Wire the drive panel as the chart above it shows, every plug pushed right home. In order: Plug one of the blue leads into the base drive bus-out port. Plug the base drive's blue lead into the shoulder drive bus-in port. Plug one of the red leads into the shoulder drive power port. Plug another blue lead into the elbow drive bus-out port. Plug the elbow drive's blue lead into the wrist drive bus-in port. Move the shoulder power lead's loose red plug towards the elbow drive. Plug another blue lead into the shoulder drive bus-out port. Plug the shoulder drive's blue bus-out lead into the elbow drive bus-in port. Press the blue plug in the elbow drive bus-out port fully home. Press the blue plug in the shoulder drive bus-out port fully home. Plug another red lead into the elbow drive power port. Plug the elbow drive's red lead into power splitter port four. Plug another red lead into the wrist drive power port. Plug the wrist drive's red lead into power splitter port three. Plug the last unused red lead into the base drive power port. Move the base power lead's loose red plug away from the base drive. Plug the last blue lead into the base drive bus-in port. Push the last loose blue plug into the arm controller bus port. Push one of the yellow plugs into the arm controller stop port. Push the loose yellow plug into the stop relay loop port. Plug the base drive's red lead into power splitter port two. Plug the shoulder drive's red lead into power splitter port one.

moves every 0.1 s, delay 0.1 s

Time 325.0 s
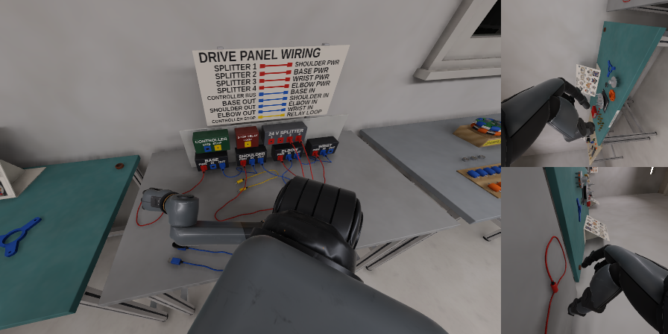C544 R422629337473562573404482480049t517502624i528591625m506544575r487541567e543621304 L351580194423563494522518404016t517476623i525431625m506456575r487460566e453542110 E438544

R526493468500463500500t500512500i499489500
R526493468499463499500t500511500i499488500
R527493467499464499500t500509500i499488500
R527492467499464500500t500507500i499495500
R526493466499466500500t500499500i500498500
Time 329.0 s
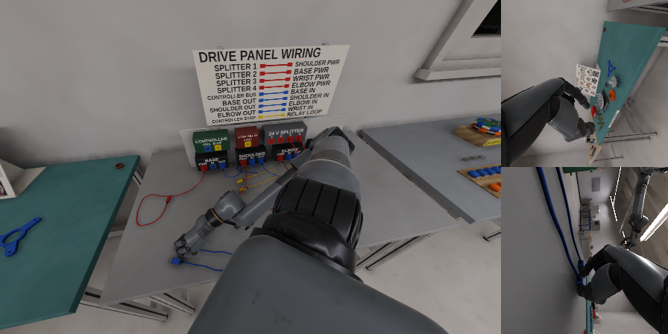C544 R444648303423564503476476406001t514534623i525559625m506544570r487540562e557572340 L351580194423563494522517404016t517476623i525431625m506456575r487460566e453542110 E438544

hold
R500501502t504515496i499484494m500500497r500501497
R500499502t504520493i498479491m500500497
R500494502t504521492i498478490m500500497r500501498
R501484502t505518494i499481492m500501498r500501499
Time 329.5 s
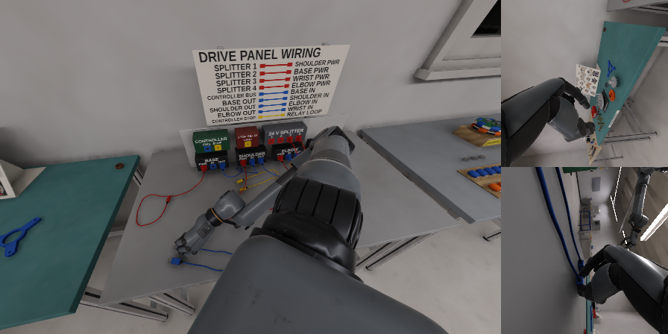C544 R444647303423564504476476406000t513534623i525558625m506544566r487541558e557572340 L351580194423563494522517404016t517476623i525431625m506456575r487460566e453542110 E438544

R502474506500501500500t506511497i499487495m500501498r500501499
R506471518499507500500t506509498i499490496r500501499
R509474530499514500500t506510497i499489496r500501499
R512484539499521501500t505513496i499486495
R513494546499526501500t505516495i499484494
